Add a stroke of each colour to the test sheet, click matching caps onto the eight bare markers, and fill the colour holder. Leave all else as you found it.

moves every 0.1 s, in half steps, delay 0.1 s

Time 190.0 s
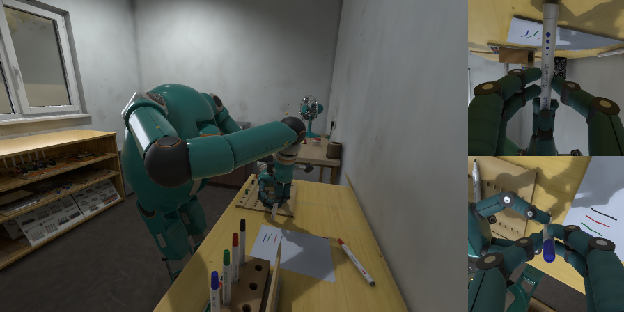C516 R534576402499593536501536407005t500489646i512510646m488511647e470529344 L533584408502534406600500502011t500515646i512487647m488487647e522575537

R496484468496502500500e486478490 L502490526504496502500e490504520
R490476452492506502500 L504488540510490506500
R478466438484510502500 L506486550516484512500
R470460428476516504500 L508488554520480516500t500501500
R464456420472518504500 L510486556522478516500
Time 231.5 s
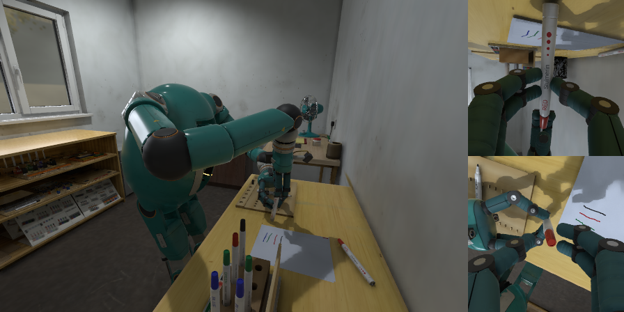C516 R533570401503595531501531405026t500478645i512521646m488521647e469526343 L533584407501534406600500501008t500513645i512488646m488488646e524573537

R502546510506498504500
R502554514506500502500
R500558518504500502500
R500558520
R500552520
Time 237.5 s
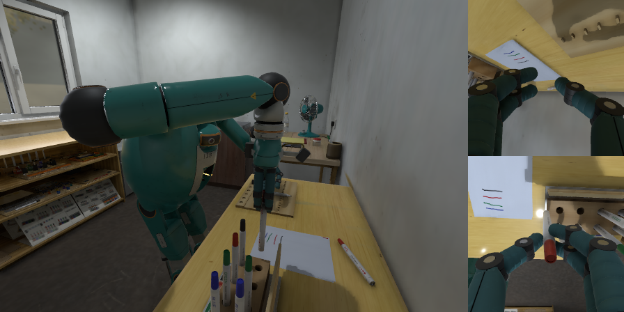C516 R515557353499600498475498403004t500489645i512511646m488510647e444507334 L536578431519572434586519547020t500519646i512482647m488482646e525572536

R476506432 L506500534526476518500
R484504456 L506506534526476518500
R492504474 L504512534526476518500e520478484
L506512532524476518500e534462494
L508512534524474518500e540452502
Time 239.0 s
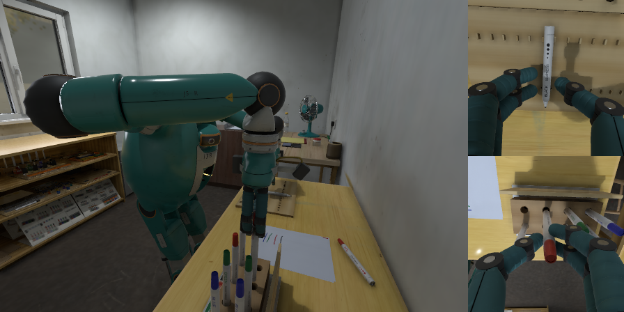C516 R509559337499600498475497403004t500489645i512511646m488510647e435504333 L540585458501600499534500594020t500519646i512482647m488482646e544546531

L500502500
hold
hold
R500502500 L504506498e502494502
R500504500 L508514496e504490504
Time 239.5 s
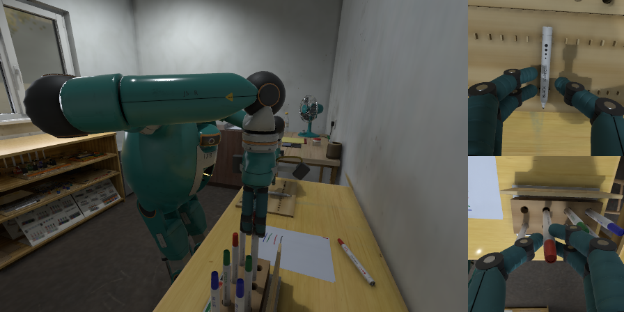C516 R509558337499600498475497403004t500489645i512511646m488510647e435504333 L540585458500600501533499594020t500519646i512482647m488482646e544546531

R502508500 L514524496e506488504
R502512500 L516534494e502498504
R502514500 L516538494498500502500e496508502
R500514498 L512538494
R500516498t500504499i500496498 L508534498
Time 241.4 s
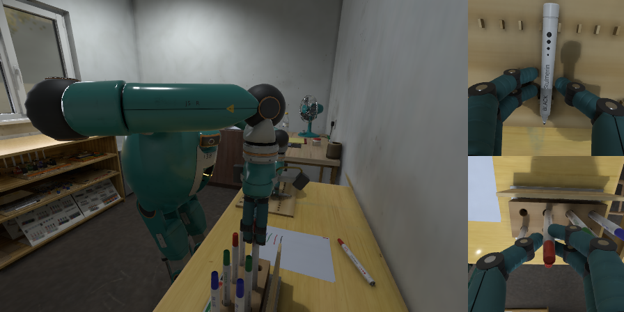C516 R509563337499600498475497403004t500489646i512510645m488509646e435505333 L544598456500600500534500594020t500520645i512482646m488483646e544548531

hold
Rt500503499
Lm500499500
hold
Lt500499500
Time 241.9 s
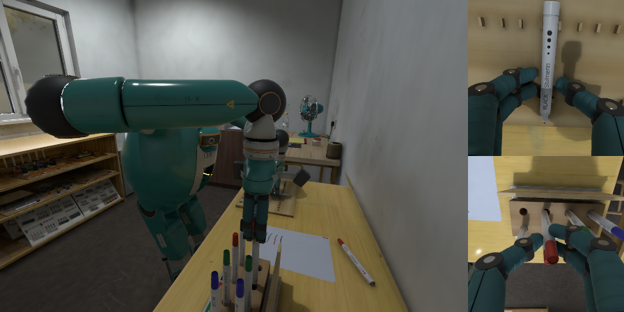C516 R509561336499600498475497403005t500489645i512511646m488510647e435504333 L544598456500600499534501594021t500520645i512482646m488482646e543547531

hold
R500500498
hold
R498502496 Li500501501m500500501
R498504496 Lt500500501
R498508496
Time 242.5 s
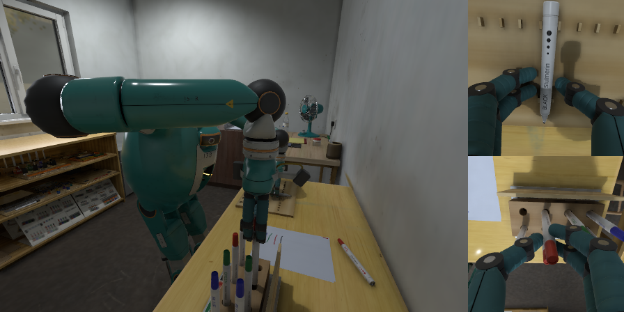C516 R509561336499600498475497403005t500489645i512511646m488510647e435504333 L544598456500600500534501594021t500519645i512481646m488482646e543547531

R500512498
R500512498
R502510500 Li500500499
R502506500 Lm500499500
hold
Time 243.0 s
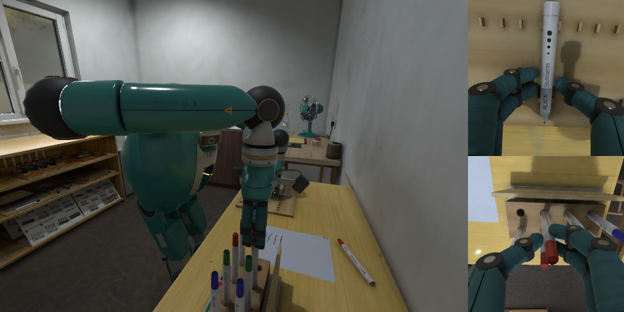C516 R509564335499600498475497403005t500489645i512511646m488510647e435505333 L544598456500600499533501594020t500519646i512482647m488482647e543547531

R500500500
hold
Lt500501499
Lt500495500i500503501m500504500
R500504500 Li500504501m500505500
R500510502498500502500 Li500504500
R502518504 Lt500494500i500506500m500505500
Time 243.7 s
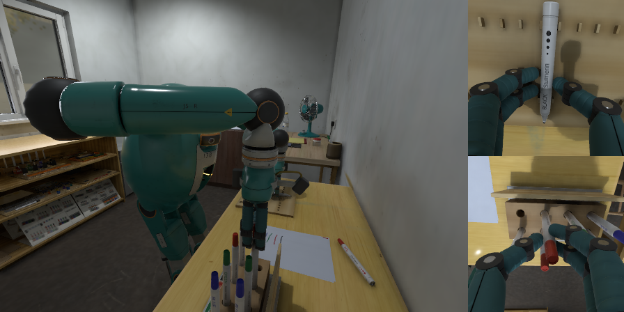C516 R509565335499600497475497403005t500489645i512511646m488510647e435505333 L544598456500600500534500594015t500516646i512484647m488485647e543547531

R504522504496500502500 Lt500494500i500506500m500505500
R502526504 Lt500499500i500501500m500501500
R500526504496500502500 Lt500489495i500507497m500507497
R500520502 Lt500480489i500514493m500515493
R502512502498500500500t500502499 Lt500473485i500520490m500520490
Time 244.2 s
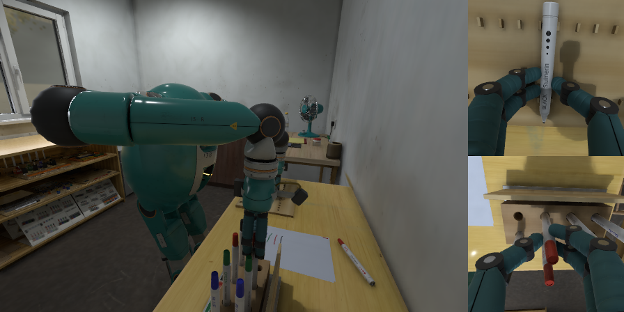C516 R509571336497600494475493403005t500489645i512511646m488510647e436508333 L544598456500600500534500594009t500514646i512487647m488487647e544547531

R502508502498500500500t500501500i500499500m500499500 Lt500475486
R502506500t500499500i500501500m500501500
R500502498t500498500i500502500m500502500
R500498496t500496500i500504500m500504500
R500492496t500495500i500505500m500505500
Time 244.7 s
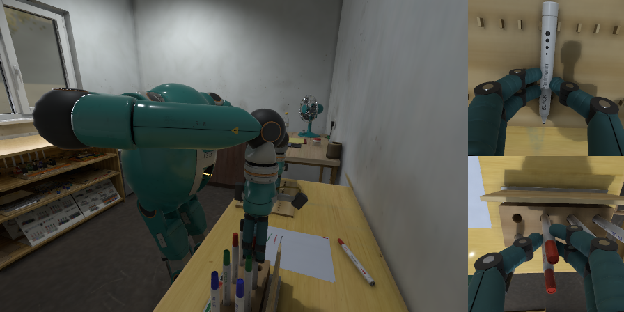C516 R509572336497600493475492403007t500487645i512512646m488511647e437509333 L544598456500600500534500594008t500512645i512488646m488488646e543547531

R500486496t500495500i500506500m500506500
R498482496i500503500 L500498500
R498478498t500498500 L500490500
R500464500 L500476500
R498452504 L502462502500502498500
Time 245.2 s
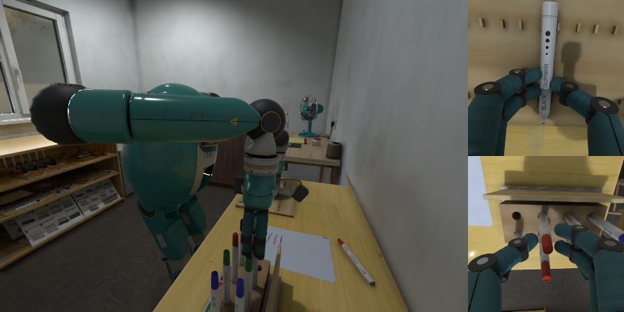C516 R509568336497600493475492403019t500482645i512518646m488518647e436507333 L544597456500600500534500594008t500512645i512488646m488488646e544547531

R494450516500496500500 L506452508498510496500
R488456532500492500500m500499500 L510446512496516496500
R478470556502488502500 L516444516492524494500
R470484578502484502500 L520446522492530492500
R464494592502480500500 L522450528490534490500
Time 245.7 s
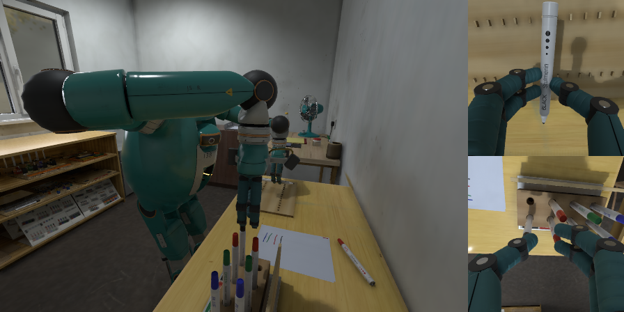C516 R506556345497600493482493402019t500482645i512518646m488517647e434503334 L547583459504600495547503588008t500512645i512488646m488488646e546540535

R462500600502476500500 L526458532490534490500
R470504604502476502500 L532470536490536490500
R484508606502476502500 L536480542490536490500
R500512606504478502500 L542490546490536490500
R510514606504478500500e584534508 L544498550490536490500
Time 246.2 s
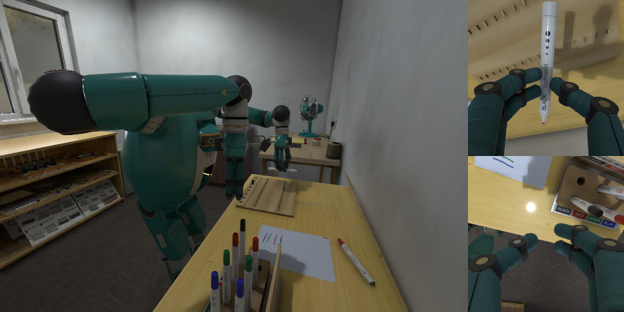C516 R499557372499600494503494400019t500482645i512518646m488517647e436503334 L555574468510598483573504568008t500512645i512488646m488488646e545533550

R518518606502476500500 L544502552490534490500
R522518608502476500500 L542500550490534490500
R524518608502476502500 L538498544492532490500
R524518608504476502500e610524548 L532502536492526492500
R524520608504476500500e604508556 L524502526494518494500
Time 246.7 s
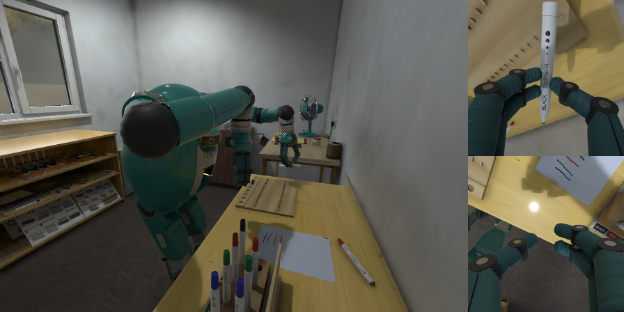C516 R504562401499600495525496403019t500482645i512518646m488517647e464514339 L567574480512595471590501543008t500512645i512488646m488488646e538530567

R522518606502478500500e598510564 L516500518496512496500
R522518606502478500500 L508500508
R524518606504476500500
R524520608504476500500e580496582
R522518608502476500500e574486586
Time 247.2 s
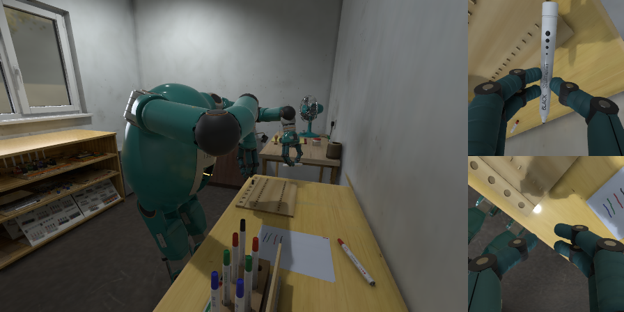C516 R510567430499600497546498411019t500482645i512518646m488517647e490518358 L570574483512594468593500536008t500512645i512488646m488488646e536529572

R522518606502476500500
R522522606504476500500
R522528604504478500500
R522534602502478498500 L500500500500502500500
R520542600502476498500
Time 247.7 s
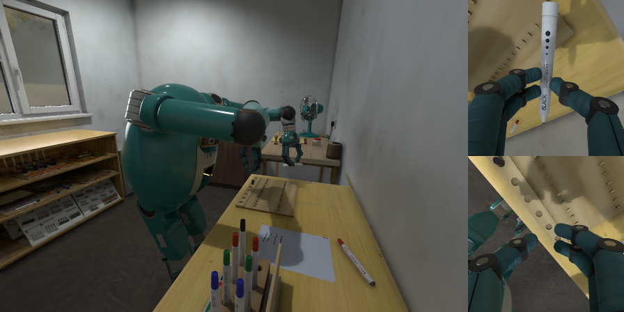C516 R517573458499600498564499423019t500482645i512518646m488517647e507519383 L570574483512594468593500536008t500512645i512488646m488488646e536529572

R520546598504476500500
R520546588504478500500
R518540578502482500500
R512530558502486498500
R508520538502490498500
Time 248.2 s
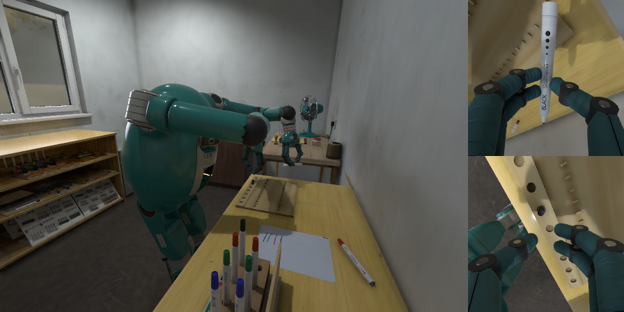C516 R522584482499600499578500437019t500482645i512518646m488517647e512525407 L570574483512594468594500535008t500512645i512488646m488488646e536529572

R504508516
R500502504
R500500500
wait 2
R500506500
R500514500
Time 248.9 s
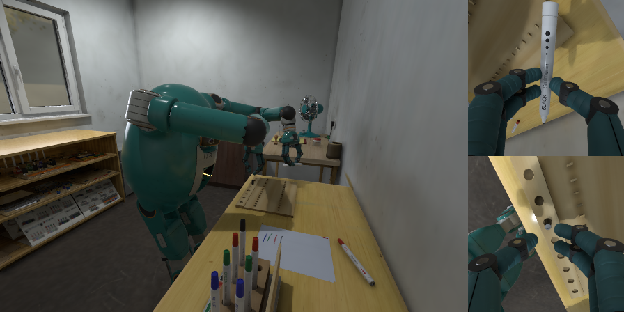C516 R522586485500600500579500439019t500482645i512518646m488517647e512526411 L570574483512594468594500535008t500512645i512488646m488488646e536529572

R500522500
R500528498
R500534498
R500534500
R500530500e498510502
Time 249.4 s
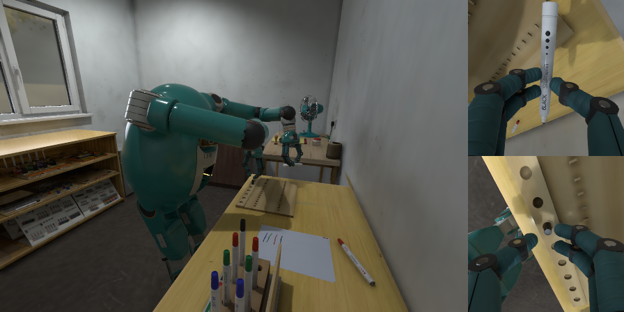C516 R522592485500600500579500439019t500482645i512518646m488517647e511530411 L570574483512594468594500535008t500512645i512488646m488488646e536529572

R500522500e498506500
R500514500e498504500
R500510500
hold
Lt500476487i500520490m500520491
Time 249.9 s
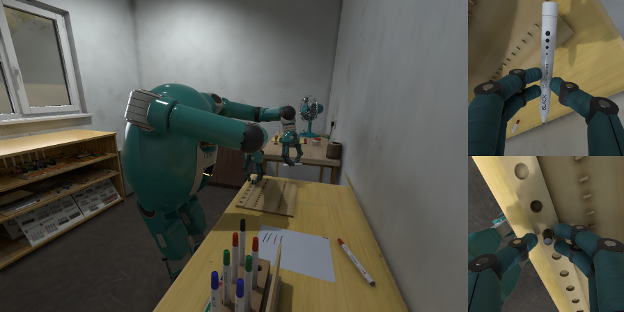C516 R522598485500600500579500439019t500482645i512518646m488517647e511532412 L570574483512594468594500535008t500512645i512488646m488488646e536528572

Rt500504500i500497501m500495500
Rt500505500i500496501m500494500
Rt500505500i500495500
Rt500505500i500494500m500494500
Rt500505500i500494500m500494500
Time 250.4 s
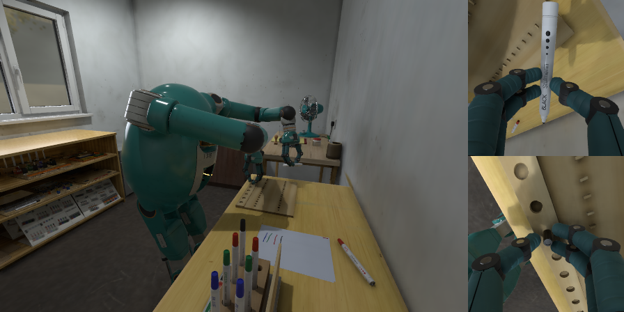C516 R522598485500600500579500439010t500486645i512514647m488512647e511532412 L570574483512594468594500535007t500512645i512488646m488488646e536529572

Rt500505500i500494500m500494500
Rt500505500i500494500m500495500
Rt500502499i500498499m500497499
Rt500503498i500498499m500496498
hold
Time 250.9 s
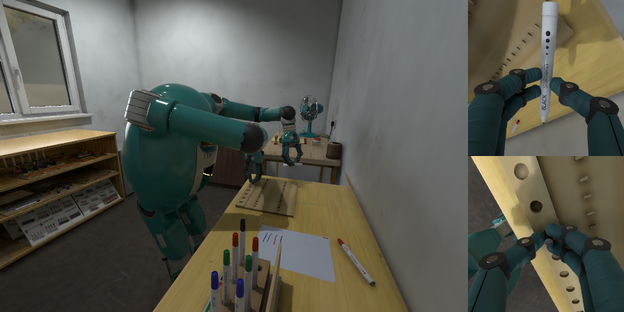C516 R522598485500600500579500439001t500490646i512507647m488508648e511532412 L570574483512594468594500535007t500512645i512488646m488488646e536529572

Rt500505498i500498499m500495498
hold
hold
R500496500
R500490500
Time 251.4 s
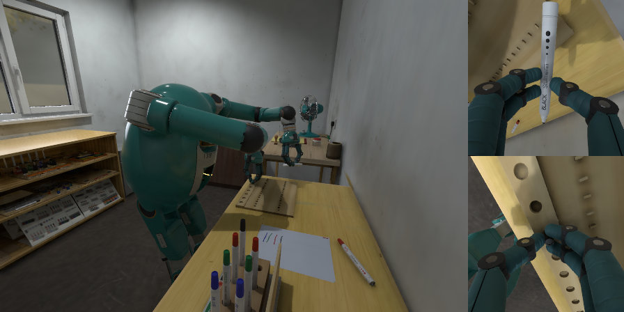C516 R522598485500600500579500439000t500491645i512507646m488507647e511532412 L570574483512594468594500535007t500512645i512488646m488488646e536529572

R498476498
R498462492502502502500 L498500498
R494448474504508502500 L494500488496500500500
R492440454504514502500 L486502472492502498500
R486438436506518504500 L476504450484506496500
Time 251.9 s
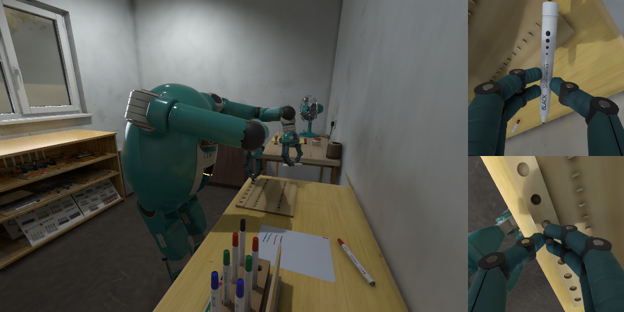C516 R522590483499600501578501437000t500491645i512507646m488507647e511529408 L569574482512594467594501535007t500512645i512488646m488488646e536529572

R484438420508522504500 L466504430476510494500
R482438412510524506500e478476396 L460504414472512494500
R484442408508526506500 L456506406468512494500
R488448402508526506500 L452506402466512494500
R492456400508526506500 L452506404466512494500
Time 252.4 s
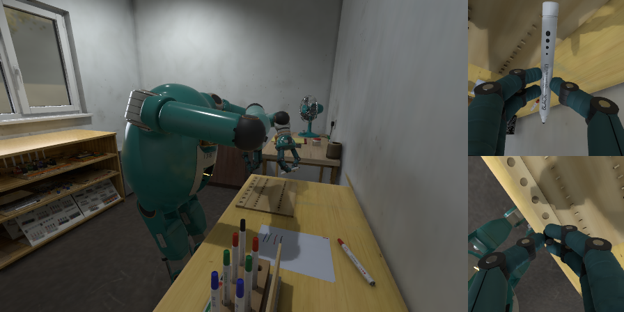C516 R518573462497600510563509423000t500491645i512507646m488507647e507523383 L560575463512584447596503526007t500512645i512488646m488488646e536538567

R498464396510526506500 L454506402468512494500
R504470394510526506500 L454510402468512494500
R506474390508526506500 L454512402466512492500
R506474390508526506500 L454514402466512492500
R504476392508526506500 L452514402466512494500
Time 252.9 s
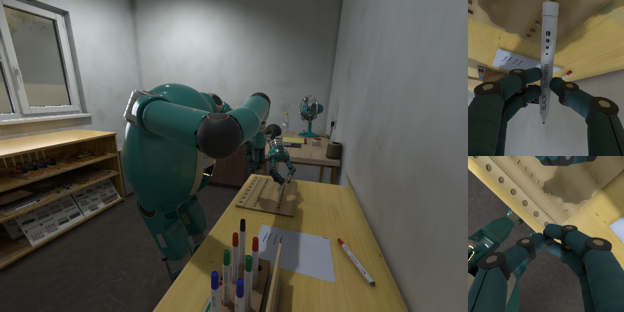C516 R517564434496598519542519411000t500491645i512507646m488507647e489520356 L547577436509563423599504514007t500512645i512488646m488488646e534555555

R506476392510526506500 L454514404468512494500
R512478396510526506500 L460516412470510494500
R520480404508526506500 L466520426474508494500e468548452
R538490420508524506500 L476524450482506496500e474536466
R554500440508524506500 L484526470490504498500
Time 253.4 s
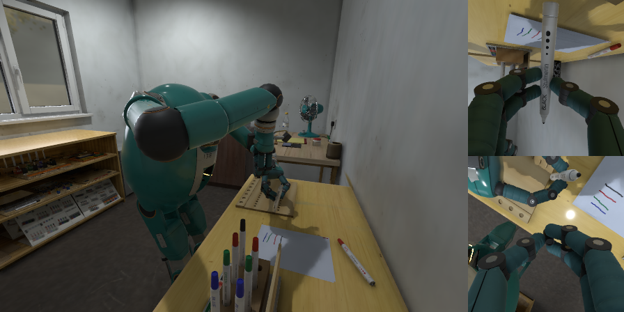C516 R520557406497596529518529406000t500491645i512507646m488507647e467515341 L535580411503539408600501503007t500512645i512488646m488488646e527570540

R558510462506520504500 L494522486494502500500
R554516482506516502500 L498514496
R536516494
R518514500500504500500 L502504502
hold
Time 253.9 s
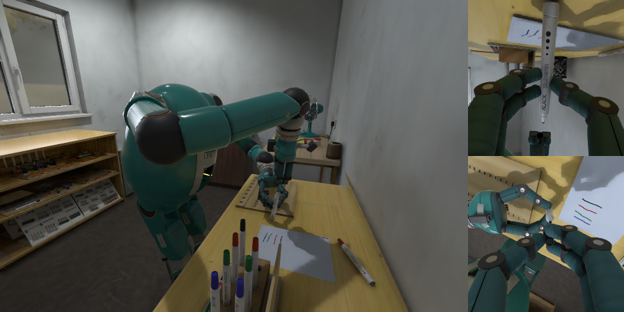C516 R533560397499593536502536407000t500491645i512507646m488507647e468518342 L533584407501534406600500501007t500512645i512488646m488488646e525573537

hold
hold
R500502500
R500504502498500500500
R500508504496502500500
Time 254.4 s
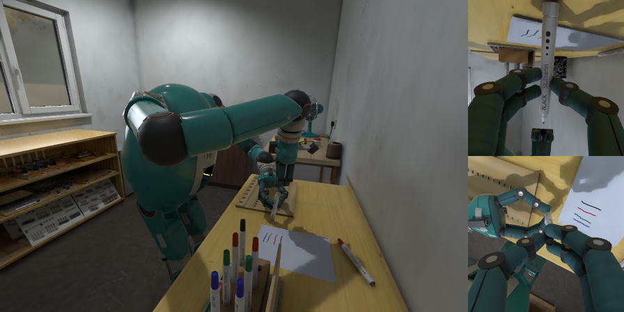C516 R533561397499594535501535406000t500491645i512507646m488507647e469518342 L533584407501534406600500501007t500512645i512488646m488488646e525573537

R500510504496502498500
R500514504496500498500
R500518506
R500520508498500500500 Lt500477488m500520490
R500520508
